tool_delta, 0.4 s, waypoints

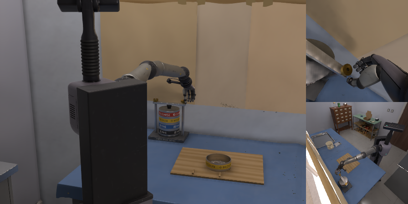R 194 570 2061, -1 100 0, 50 1 86, 29, tips 13 18 104, 18 60 105, 3 60 105, -10 60 102. Base. Camera 800, 0 27 96, 100 0 0

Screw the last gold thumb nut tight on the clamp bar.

R555492500500500500500t500500500i500500500m500500500r500500500 B500500500
